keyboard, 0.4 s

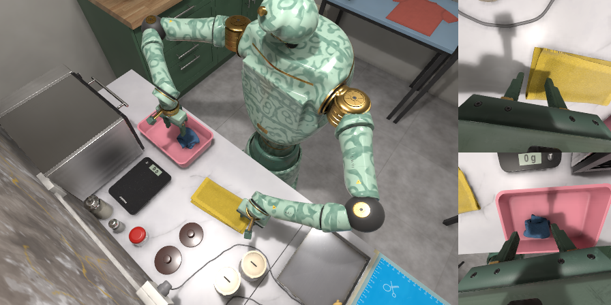R -217 866 602, -3 100 -1, -85 -2 53, 65. L 75 994 271, -11 99 7, -83 -13 54, 44. Base. Camera 1026, 0 87 49, 100 0 0

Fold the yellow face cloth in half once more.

L> a1 f19 w1 x10
